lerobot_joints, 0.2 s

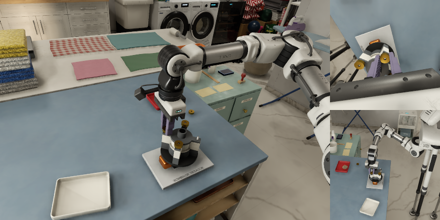R joints 29 106 -87 115 -74 86 -2, 619 218 140, 0 0 -100, 100 -3 0, 23. Torso joints 678. Base. Camera 189 476 582, 70 -40 -60, -45 -89 7
{"j1.pos": 29.1, "j2.pos": 105.5, "j3.pos": -86.7, "j4.pos": 115.1, "j5.pos": -74.4, "j6.pos": 86.5, "j7.pos": -2.5, "grip.pos": 21, "t1.pos": 678.1, "forward.pos": 0.0, "left.pos": 0.0, "turn_left.pos": 0.0}

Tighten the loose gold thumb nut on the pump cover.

{"j1.pos": 29.1, "j2.pos": 108.7, "j3.pos": -88.8, "j4.pos": 114.7, "j5.pos": -71.9, "j6.pos": 83.7, "j7.pos": 26.3, "grip.pos": 0, "t1.pos": 678.0, "forward.pos": -0.1, "left.pos": 0.1, "turn_left.pos": 0.0}
